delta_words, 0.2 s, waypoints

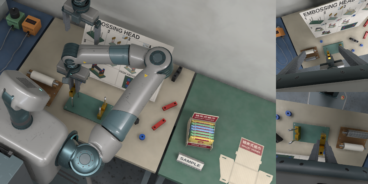R -130 1477 849, 0 100 0, -93 0 38, 18. L -102 1265 981, 0 100 0, 88 0 -47, 128. Base. Camera 1617, 9 86 49, 99 -10 0

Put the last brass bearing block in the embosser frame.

R left 1 down 6 tipaway 0 close 18 L right 0 tipaway 0 B500500500
